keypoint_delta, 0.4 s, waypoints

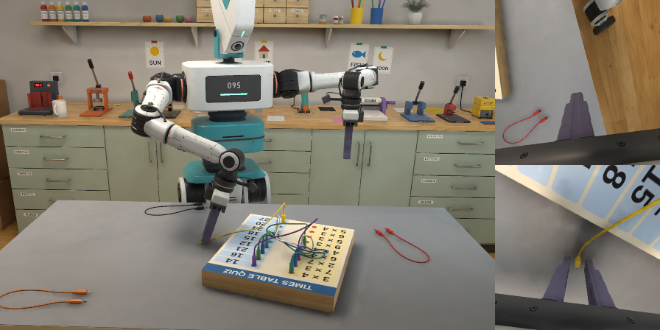R -121 632 1260, -31 95 0, 0 0 -100, 28. L 352 448 1529, 0 100 0, 16 0 99, 0. Base. Camera 660, 0 30 95, 100 -1 0

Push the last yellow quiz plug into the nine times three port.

R499516500502500472502500528 L501501500498499499498499499 B500500500
